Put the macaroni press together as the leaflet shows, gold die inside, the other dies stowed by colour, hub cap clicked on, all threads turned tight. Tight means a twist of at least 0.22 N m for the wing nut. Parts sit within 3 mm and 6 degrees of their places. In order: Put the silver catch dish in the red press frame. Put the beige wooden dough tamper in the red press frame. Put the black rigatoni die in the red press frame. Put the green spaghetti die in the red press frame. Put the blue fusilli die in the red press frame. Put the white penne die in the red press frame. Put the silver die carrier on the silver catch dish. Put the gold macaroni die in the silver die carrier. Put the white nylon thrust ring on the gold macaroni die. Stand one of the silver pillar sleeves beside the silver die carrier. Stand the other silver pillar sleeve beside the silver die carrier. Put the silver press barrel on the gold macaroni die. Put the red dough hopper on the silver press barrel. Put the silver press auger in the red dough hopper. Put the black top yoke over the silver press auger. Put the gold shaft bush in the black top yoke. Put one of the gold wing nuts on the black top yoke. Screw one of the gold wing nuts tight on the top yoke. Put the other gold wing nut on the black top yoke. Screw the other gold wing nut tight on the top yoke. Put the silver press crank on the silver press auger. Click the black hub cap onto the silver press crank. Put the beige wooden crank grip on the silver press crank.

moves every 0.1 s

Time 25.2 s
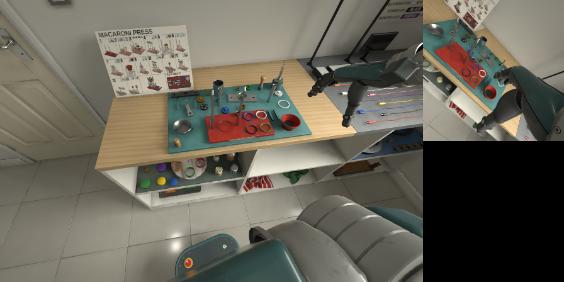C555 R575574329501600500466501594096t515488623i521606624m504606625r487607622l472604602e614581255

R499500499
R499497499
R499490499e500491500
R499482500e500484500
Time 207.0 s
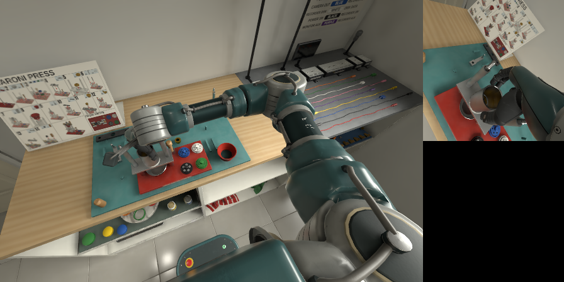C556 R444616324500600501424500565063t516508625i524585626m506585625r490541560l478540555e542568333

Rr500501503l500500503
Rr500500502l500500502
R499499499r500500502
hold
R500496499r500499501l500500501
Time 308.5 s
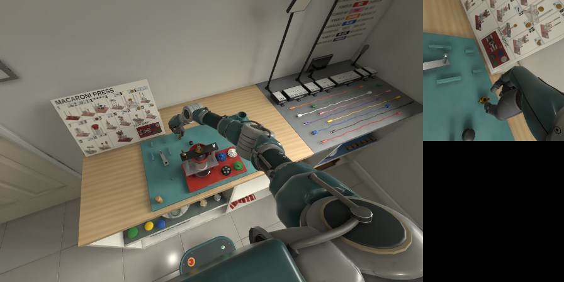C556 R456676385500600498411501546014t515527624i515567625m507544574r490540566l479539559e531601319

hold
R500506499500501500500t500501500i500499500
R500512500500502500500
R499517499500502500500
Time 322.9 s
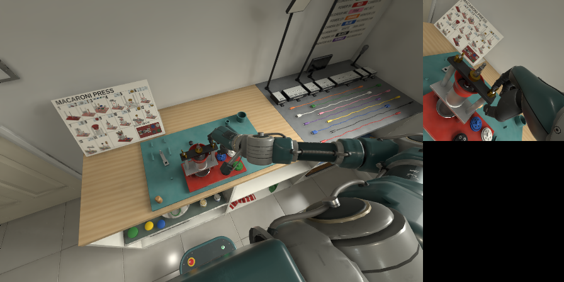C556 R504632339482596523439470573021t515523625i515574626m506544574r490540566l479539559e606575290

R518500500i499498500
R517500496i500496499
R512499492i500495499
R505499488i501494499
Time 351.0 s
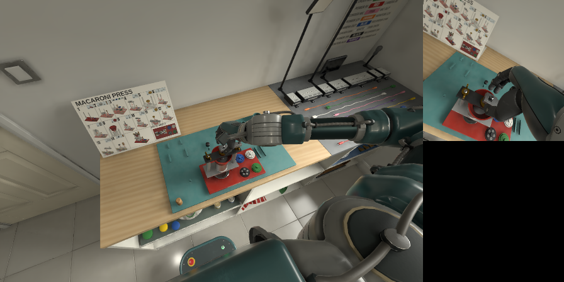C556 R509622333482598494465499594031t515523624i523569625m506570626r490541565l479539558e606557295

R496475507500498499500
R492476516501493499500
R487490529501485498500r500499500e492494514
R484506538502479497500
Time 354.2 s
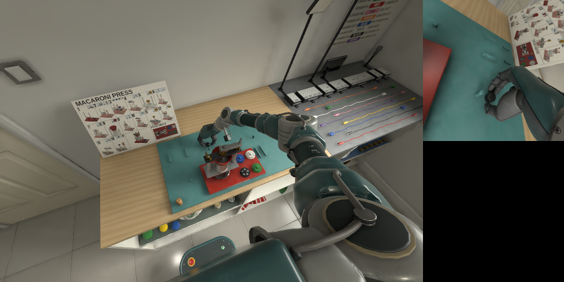C556 R494684374499600499400499499026t515526624i523567625m506567626r490540566l478539560e558593321

Ri500495500m500495500
Rt500504500i500495500m500494500
Rt500503501i500495500m500494500
Rt500503501i500494500m500494500
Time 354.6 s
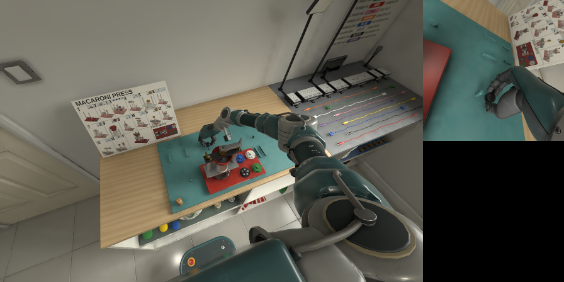C556 R494683374499600499400499499017t515529625i524561626m506561626r490540566l478539560e558593321

Rt500502499i500498499m500498499
Rt501510496i499496498m500496497r500500498l500500498
Rt502518494i499494497m500493496r500500497l501500497
Rt502520493i499492497m499491496
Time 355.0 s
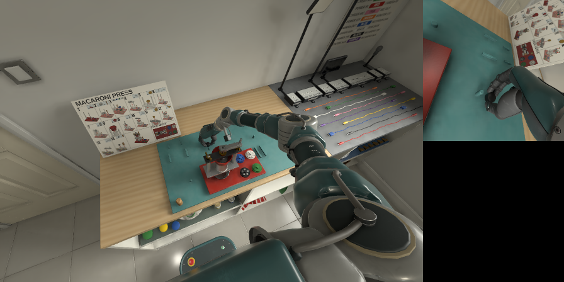C556 R494684374499600499400499499014t516531624i524560625m507560625r490540564l479539558e558593320

Ri499491497r500500497l501501497
Rr500500497
Rm500490496r500500497l500500498
Rr500500497l500500498
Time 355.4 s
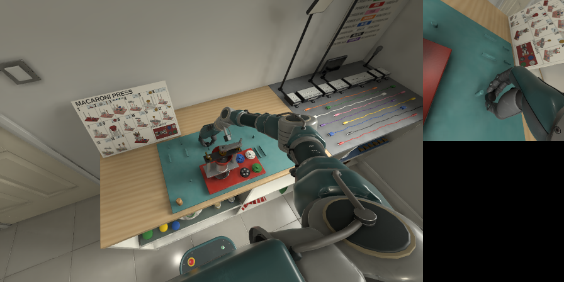C556 R494684374499600499400499499013t515532623i524560625m506560625r490540561l479540555e558593320

hold
Rr500501497l500501498
R500493498
R500486498
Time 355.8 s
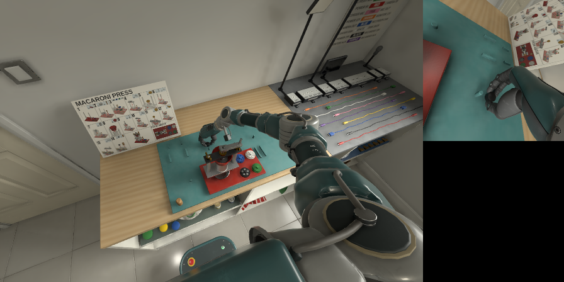C556 R494682374499600499400499499013t515532623i524560625m506560625r491541558l479540553e559592320

R500473498r499501498l500501499e513482505
R499461497
R501452496500499500500
R502449492500498500500i498490497r500502499l500501499
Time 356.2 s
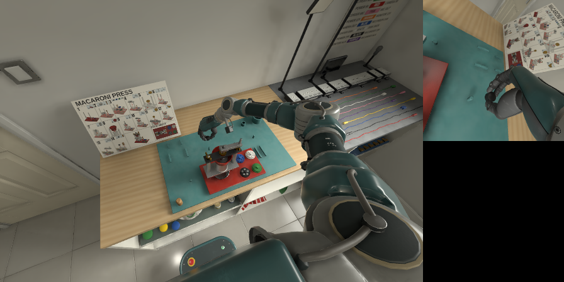C556 R495665373499600500400499498013t515532623i524560625m506560625r490542556l478541552e567583322

R503448488500498500500e523471500
R504448485500497500500e523470498
R506450481500496500500e524472495
R507453477499496500500
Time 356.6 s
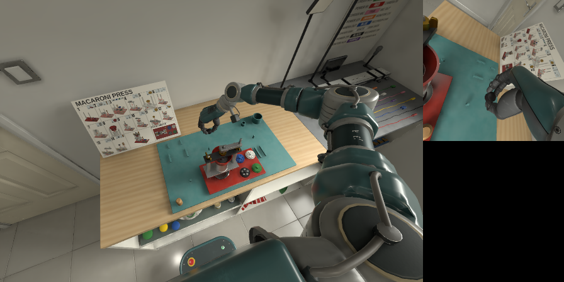C556 R496646368499600501400499494013t515532624i524560625m506560625r490543556l478542551e578570321

R509455472499496500500
R511458468499496500500
R512462465500496499500
R513464462500497500500
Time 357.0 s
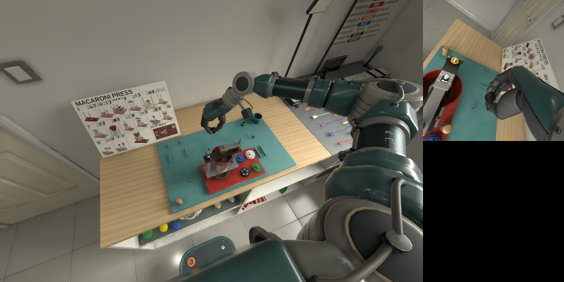C556 R502626354500600501401500488013t515532624i524560625m506560625r490543556l478542551e589562314

R514467460499497500500
R514470458499496500500
R513477461499496500500
R512485464499497500500
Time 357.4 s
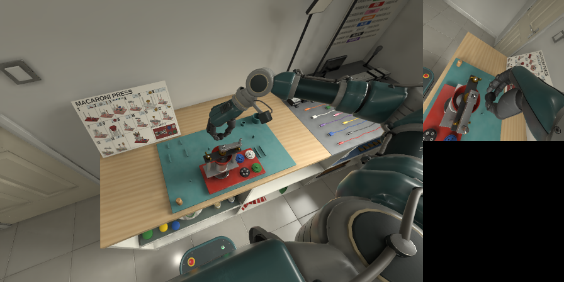C556 R507616339500600501401500484013t515532624i524560625m506560625r490543556l478542551e599557304

R508497475499498500500e513495485
R504507485e505498493
R501508494e501499498
hold
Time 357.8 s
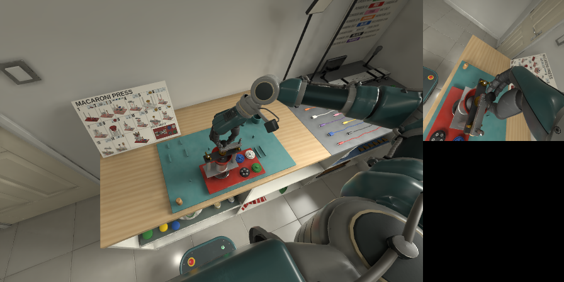C556 R509617332500600500402500482013t515532624i524560625m506560625r490543556l478542551e603556300

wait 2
R499500498
R499501498
R499503499501500501500
R499504499
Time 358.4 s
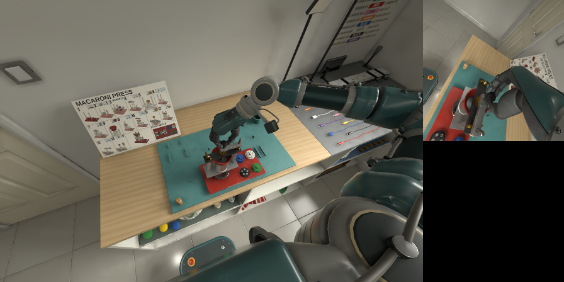C556 R509617332500600500402500482013t515532624i524560625m506560625r490543556l478542551e603556300

R500505499
R499506498
R499506498
R499505499
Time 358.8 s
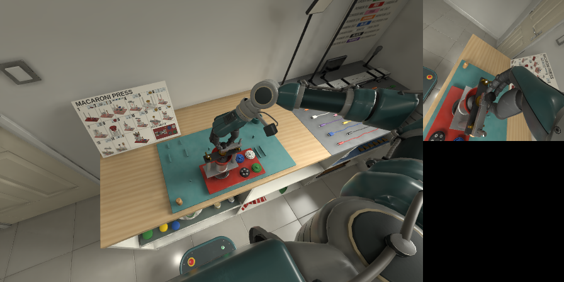C556 R509620332499600501402499482013t515532624i524560625m506560625r490543556l478542551e603557300

R499505499
R499506498
R500506498
R500506498
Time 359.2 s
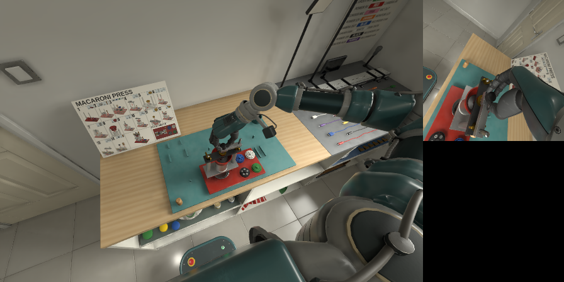C556 R509622332499600501402499482013t515532623i524560625m506559625r490543556l478542551e602557301

R500508499
hold
R500500499500500500500
hold
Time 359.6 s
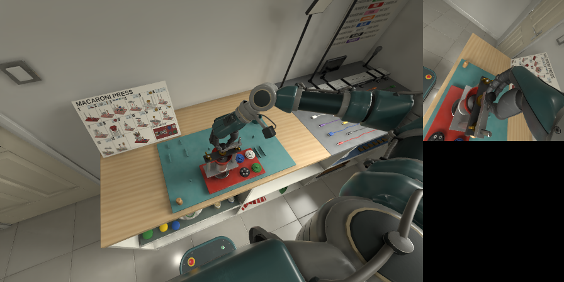C555 R509622333498600501402498482013t515532623i524559625m506559625r490543556l478542551e602557301

hold
hold
hold
hold
R499500499t503518494i497490496m500492496
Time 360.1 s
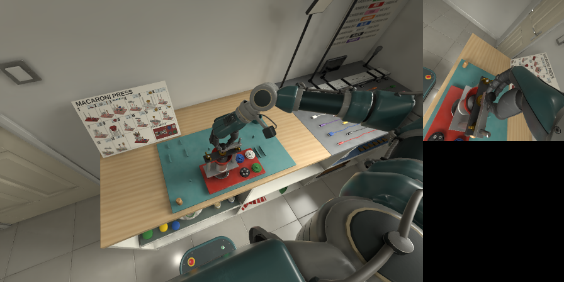C556 R509622332498600501402498482013t515532623i524559625m506559625r490543556l478542551e602557301

hold
hold
hold
hold
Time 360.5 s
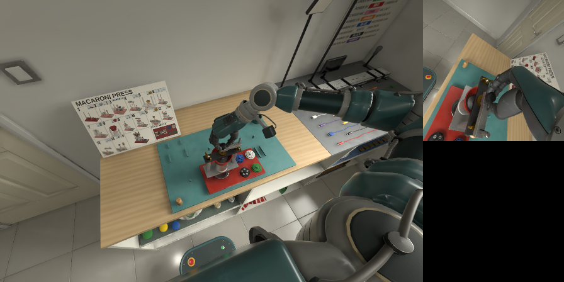C556 R509622333498600501402498482013t516531624i523559625m507559625r490543556l478542551e602557301

hold
hold
hold
hold
Rt501509498i499495499m500496499
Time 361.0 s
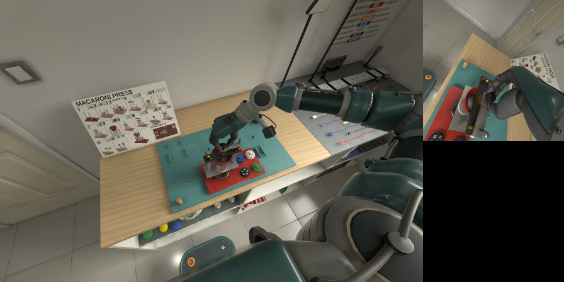C556 R509622333498600501402498482013t516531624i523559625m507559625r490543556l478542551e602557301

R500500498t499500500i500499500m500499500
R501500497t500499500i500501500m500501500
Rt500499500i500502500m500502500
Rt500499500i500503500m500503500
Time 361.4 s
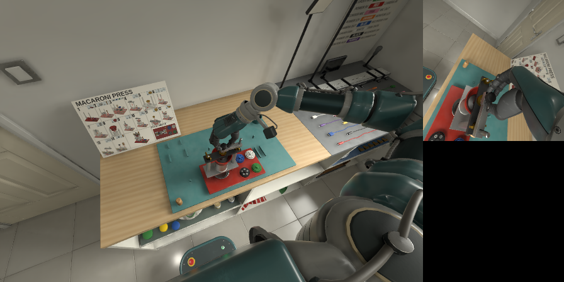C556 R509622332498600501402498482018t515529624i523562625m507561625r490543556l478542551e603557300

R499501499t500498500i500503500m500503500
Rt500494500i500508500m500509500r500498504l501498502
Rt500495500m500510500l500499502
Rt500496500m500510501r500498507l500499504
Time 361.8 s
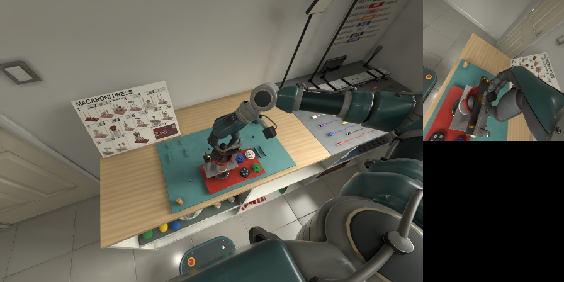C556 R509622332498600501402498482031t515524624i523569625m507570625r490541559l478541553e603557300

Rm500504501l500499503
Rt500500501m500499500r500500504l501497504
R499498498m500497500r500500502l501498503
R499494498t500499500i500501500m500499500r500500502l501499503
